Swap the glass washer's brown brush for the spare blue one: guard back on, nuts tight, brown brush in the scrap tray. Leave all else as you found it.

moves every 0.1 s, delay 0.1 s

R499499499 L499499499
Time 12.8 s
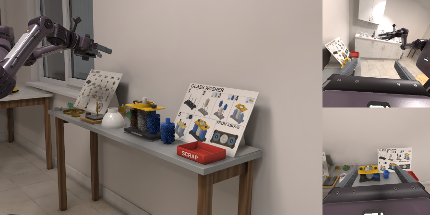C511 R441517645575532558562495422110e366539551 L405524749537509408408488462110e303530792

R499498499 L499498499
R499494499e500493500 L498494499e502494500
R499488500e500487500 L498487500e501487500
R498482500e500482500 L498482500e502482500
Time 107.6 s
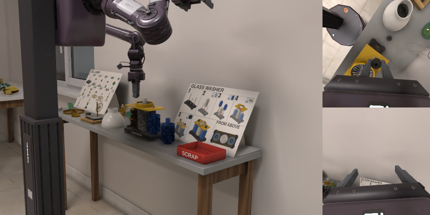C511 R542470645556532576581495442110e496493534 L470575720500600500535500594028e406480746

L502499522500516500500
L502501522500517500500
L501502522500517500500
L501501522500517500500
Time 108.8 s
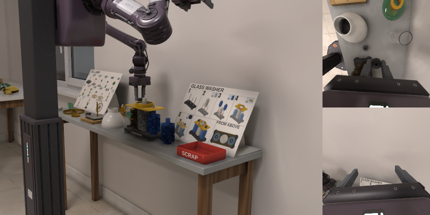C511 R542470645556533576581495442110e496493534 L473591747500600500587501549028e410482744

L498549499
L499548499
L499548499
L499541499
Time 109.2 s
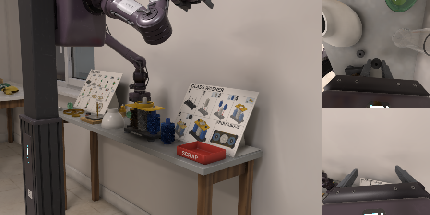C511 R542470645556532576581495442110e496493534 L473613747500600499587501549028e417495736

L499528499
L498516500
L498509500
L498505500
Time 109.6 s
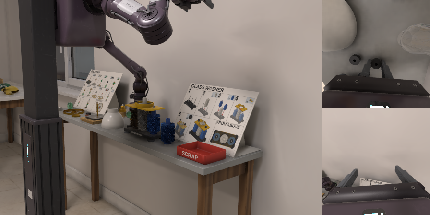C511 R542470645556532576581495442110e496493534 L473622747500600500587500549028e420502730

hold
hold
hold
L499499500
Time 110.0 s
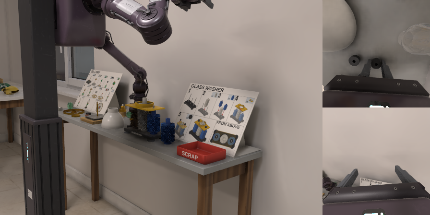C511 R542470645556532576581495442110e496493534 L473622747500600500587500549028e420502730

hold
R498499500
hold
L498499500500500500516
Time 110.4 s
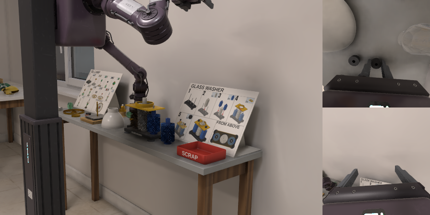C511 R542470645556532576581495442110e496493534 L473622747500600500587500549028e420502730

hold
hold
hold
hold
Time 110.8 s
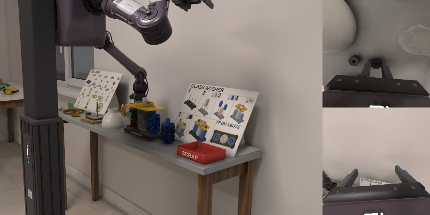C511 R542470645556532576581495442110e495493534 L473622747500600500587500549028e420502730

hold
hold
hold
L499496499
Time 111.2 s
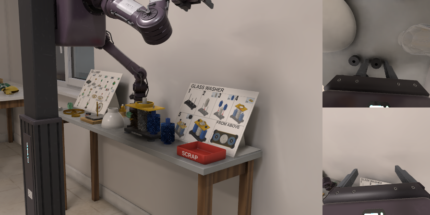C511 R542470645556532576581495442110e495493534 L473622747500600500587500549044e420502730

L499483499
L498469500
L497457501
L498450500
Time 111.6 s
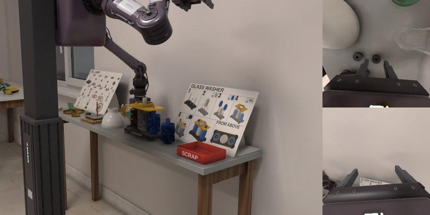C511 R542470645556532576581495442110e495493534 L473610747500600500587500549044e415494738

L499447500
L499448498500501500500
L499451496501505500500e492473511
L499457492502509500506e494474508
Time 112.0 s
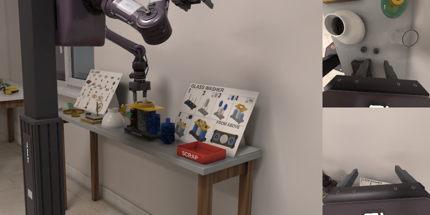C511 R542470645556532576581495442110e495493534 L473587746501600501589499546044e408481745

L499469489504513499500e497482505
L499482487505516498512e498488503
L500489486505517498500
L500492486505516498505
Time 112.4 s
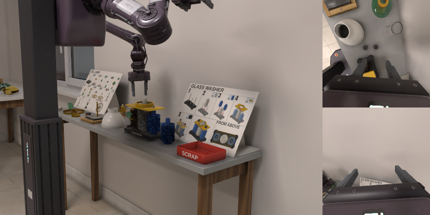C511 R542470645556532576581495442110e496493534 L474577740504600508597494524056e406474747

L500495486504516498500
L501496486504517498505
L500496486505517498500
L500497485505517497505
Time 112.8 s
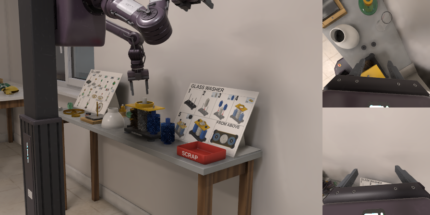C511 R542470645556532576581495442110e496493534 L474576734510599513599490498066e405472748

L500497485505517497500
L500497486505516498505
L501497486505516498500
L501497485505517498505
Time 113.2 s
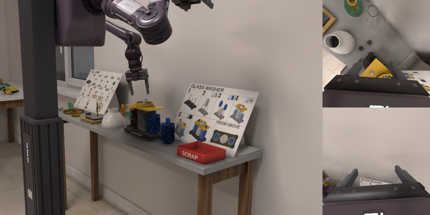C511 R542470645556532576581495442110e496493534 L475574728517597518595488472076e406471748

L501496485505517498500
L500496486505516497505e503495498
L500497486505516497500
L500496485505517498505
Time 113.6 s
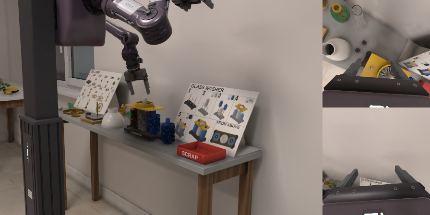C511 R542470645556532576581495442110e495493534 L476573721526595520584488447086e407469748

L500497484505517498500
L501497485505516498504
L501497485505516498500
L501496485504517497506
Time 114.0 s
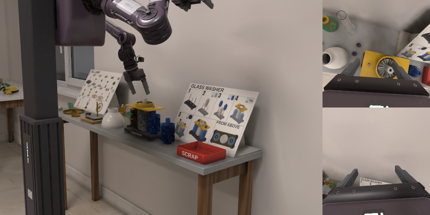C511 R542470645556532576581495442110e495493534 L477572714533592520567491426095e408468747

L500496485504517497500
L500497485505517498506e504496498
L501499484505517498500e508494497
L502501485505516498503e507498498
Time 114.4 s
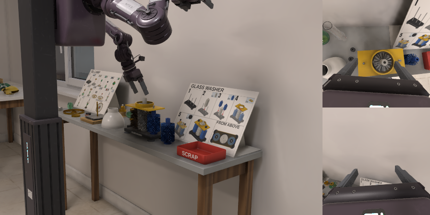C511 R542470645556532576581495442110e496493534 L478571707541590516545495411107e409466747

L503505487505515498500
L504511489504513498500e502512498
L505517494502508498500e499519499
L506521499500504499500e501518498
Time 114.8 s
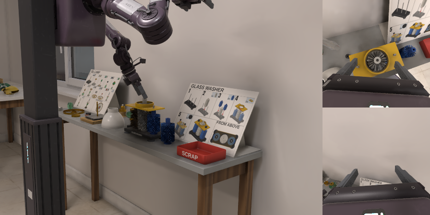C511 R542470645556532576581495442110e496493534 L480576702546588513527500404110e411471746

L506522501e505515496
L505518501e507511495
L502509501e505504497
Le501501499
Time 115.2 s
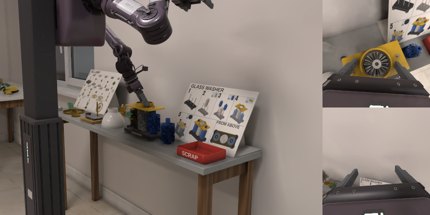C511 R542470645556533576581495442110e496493534 L483584703547588512526500403110e413476744

L498499500
L498500500500500500468
hold
hold
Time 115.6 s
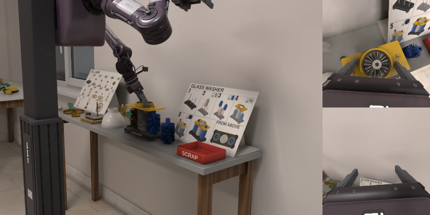C511 R542470645556532576581495442110e496493534 L483584703547588512526500403110e413476744

hold
hold
L498499500
hold
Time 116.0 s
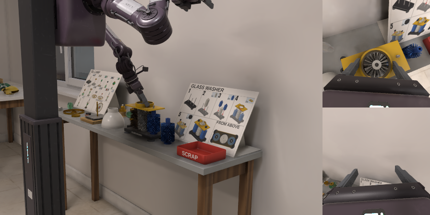C511 R542470645556532576581495442110e495493534 L483584703547588512526500403093e413476744

hold
R497500501 L499498500
R496509505499500501500e503502504 L499492500
R494518509498501502500e510517518 L499486500
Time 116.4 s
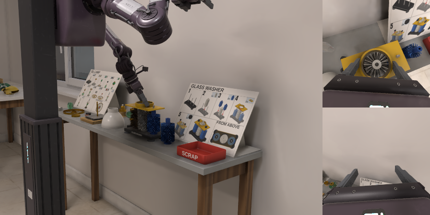C511 R541472646556533576581495442110e496493535 L483582703546588512526500403093e413475745

R493523513497501503500e514531531 L499481501
R490531520495500504500e514529532 L499473501
R487540525494500504500e509504512 L497466502
R485544526494501505500e509486497 L491463506500498500500
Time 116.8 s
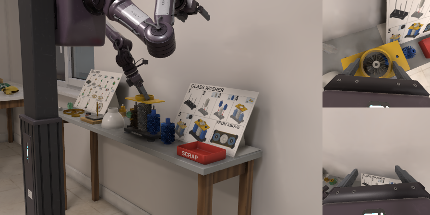C511 R538487655555541573581496442110e501502545 L483571703547588512526500403093e410469746

R483544524494501505500e512489504 L483466513501495499500
R480542524494501505500e514504520 L471479523500492500500
R478541526494501506490e513517533 L462492532500490500500
R475539528494501506500e510525541 L459499536500489500500
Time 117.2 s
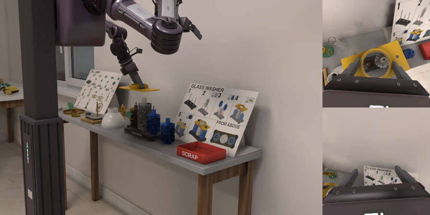C511 R531506665552552567580497440110e506503553 L471561713545587518537500407093e395463751

R472537529494501506481e509526545 L459500536500488500500e442508505
R469534528494500505500e512514546 L459499534500488500500e436512500
R468532526494500505489e515503546 L459499533500489500500e436511493
R470528523495501505500e514498544 L463499530500490500500
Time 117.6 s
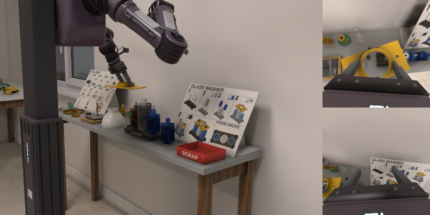C511 R518522679548562562580498440082e511510573 L453561729541588525552500415093e366466750

R473524520496501504500e517487542 L467499527501491500500
R474524520495500504491e525469542 L469500526501491500500
R474525520495500505500e524460545 L468499526500491500500
R473527521495501505491e515465549 L466499528500491500500
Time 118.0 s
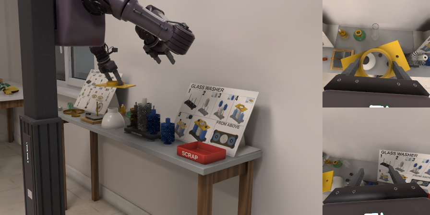C511 R506533689545569557579499439073e520498592 L438561741537588531564500423093e346467743

R470529522494501505500e504476553 L464499530500490500500
R467530524494500505492e495484552 L463499530501489500500
R466531525494500506500e489486550 L470498523501491500500
R467531525494501506491e486484549 L481498514500495500500e488497490
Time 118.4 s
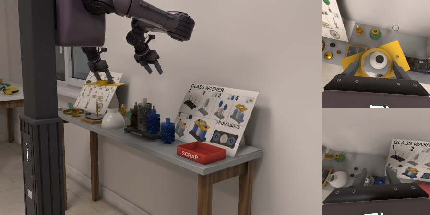C511 R492547700540577549578499438056e519490616 L423561754533587536575500433093e330469731

R468530525494501506500e482483548 L492499506500498500500e497496498
R468530525495501506491e478486545 Le501499501
R468531524495501505500e474498539
R470531523495500505497
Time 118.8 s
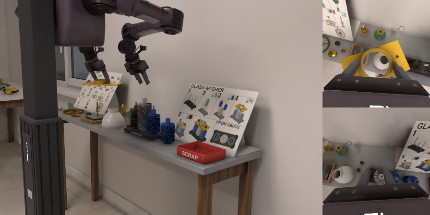C511 R478561712535584541577499436038e509485636 L421561756532587537576500435093e329468730

R475531517496500504500 L499498498
R484529510498500503500
R493527503
R498523499
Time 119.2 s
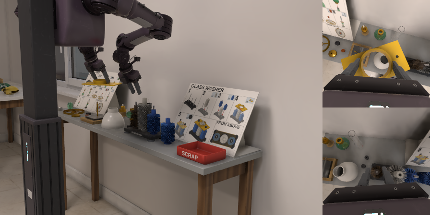C511 R471575718532587538577500436035e501491642 L421561756532587537576500435093e329468730

R500513498
hold
R500499498500500500500
hold
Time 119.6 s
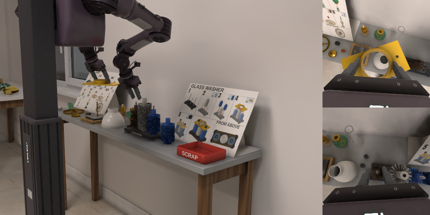C511 R471579718531587538577500436035e500493641 L421561756532587537576500435093e329468730

hold
hold
R500499498 L501499498
R500499497 L502499497
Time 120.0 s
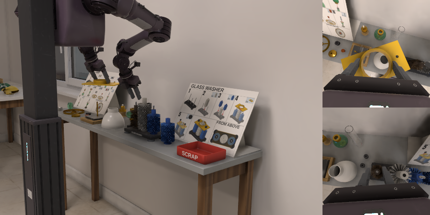C511 R471578718531587538577500436035e500493641 L421561756532587537576500435093e329468730

hold
hold
R499507498
R499515498
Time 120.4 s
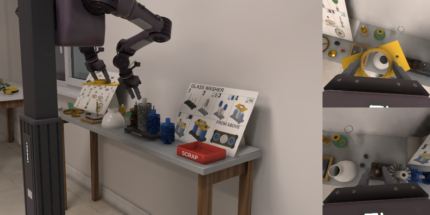C511 R471580718531587538577500436035e500493641 L421561755532587537576500435093e329468731

R500518498
R501518498
R500516497
R500514498
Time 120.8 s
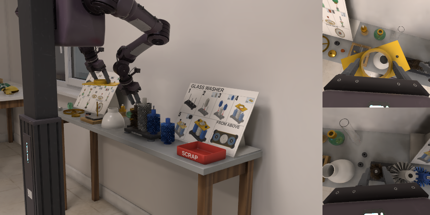C511 R471588717532587538577500436035e498496641 L421561756532587537576500435093e329468731

R500508498
hold
hold
R500499499500500500475
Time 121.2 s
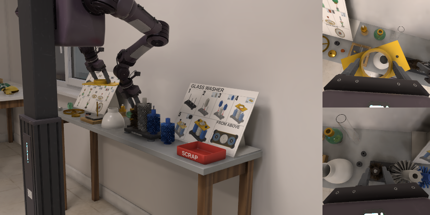C511 R471590717531587538577500436035e498497641 L421561756532587537576500435093e329468731

hold
hold
hold
hold
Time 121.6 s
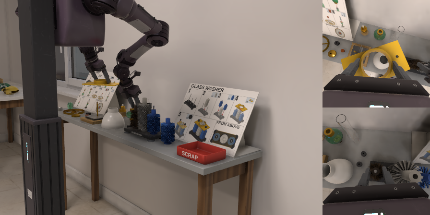C511 R471590717531587538577500436022e498497641 L421561756532587537576500435093e329468731

hold
hold
hold
R500488498
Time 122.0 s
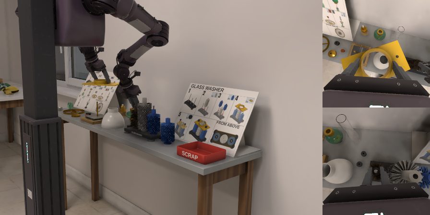C511 R471590717531587538577500436020e498497641 L421561756532587537576500435093e329468731

R500477498
R500469498
R500464498
R500460498
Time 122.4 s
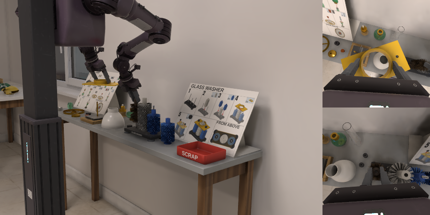C511 R471578717531587538577500436020e501493641 L421561756532587537576500435093e329468731

R500457498
R500455499e503472509
R500455499e502459513
R500456498e501452512
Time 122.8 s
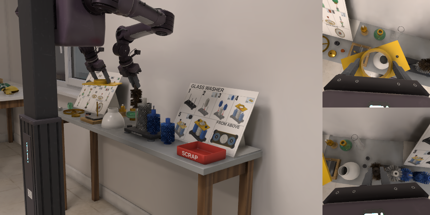C511 R471558717531587538577500436020e503481643 L421561755532587537576500435093e329467731

R501457495e501447508
R509463485500502500500e506449498
R519472473500504500500e511451487 L500498498
R527487462500506500500e513456480
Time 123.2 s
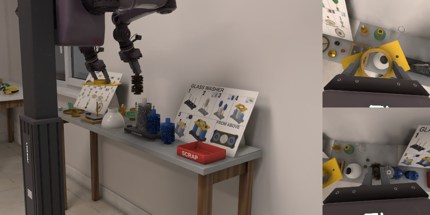C511 R475542711533587537575500434020e506458642 L421561756532587537576500435093e329467731

R531499456500507500500e513463476
R532504455500508500500e514474474
R532505455499508500500e518486470
R532505455499507500500e521496465
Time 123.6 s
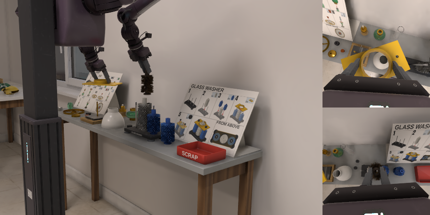C511 R489543692537587533567500426020e514446629 L421561755532587537576500435093e329467731

R532505454500507500500e521498460
R532505454500508500500
R532504455500508500500
R531504455500507500500e516509449
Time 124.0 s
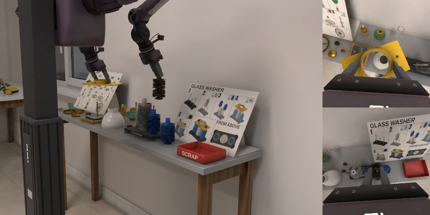C511 R504546672540587529558500418020e523446610 L421561755532587537576500435093e329467731

R531505455500507500500e512510446
R532505454500508500500e506507445
R532504455500508500500e502512438
R531505455500507500500e497526429
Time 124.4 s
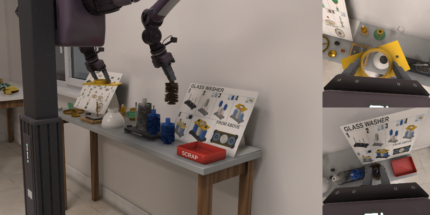C511 R518548653543587524548501412020e526450583 L421561756532587537576500435093e329468730

R532505454499507499500e488529428
R532505454500507499500e480525432
R532505455500508500500e472522438
R531508455500508500500e469518446
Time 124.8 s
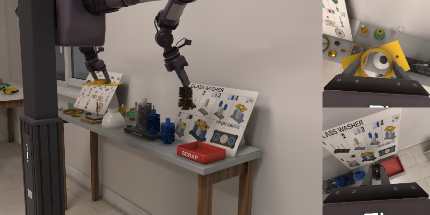C511 R533551633545587518538500407020e518462552 L422561755532587537576500435093e329467731

R530513457500507500500
R524524465500506500500
R519536473500504499500
R511546484500502499500
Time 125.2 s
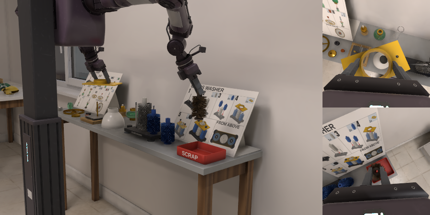C511 R545562617547587514529500404020e508467538 L421561755532587537576500435093e329467731

R503548494e510509513
R499540500e512511515
R497528501e508511512
R497513501
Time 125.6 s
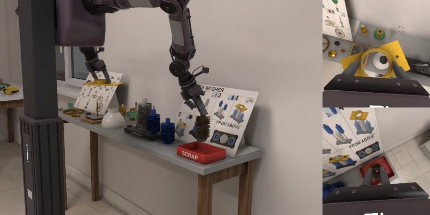C511 R546580616547587514529499404020e512471543 L422561755532587537576500435093e329467731

hold
R498500500
hold
R499501500
